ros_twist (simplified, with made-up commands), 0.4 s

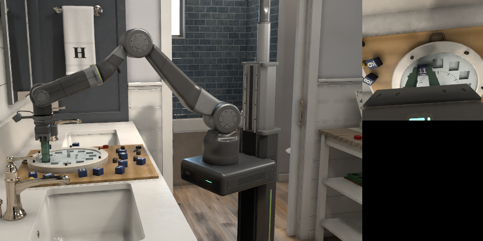R 664 -256 951, 0 0 -100, -41 -91 0, 25. Base. Camera 1070 1091 1315, -59 -79 -17, -80 60 0

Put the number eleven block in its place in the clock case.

twist: {linear: {x: 0.000, y: 0.000, z: 0.000}, angular: {x: -0.01, y: -0.01, z: 0.00}}
gripper: {position: 0.040}
cmd_vel: {linear: {x: 0.000, y: 0.000}, angular: {z: 0.000}}
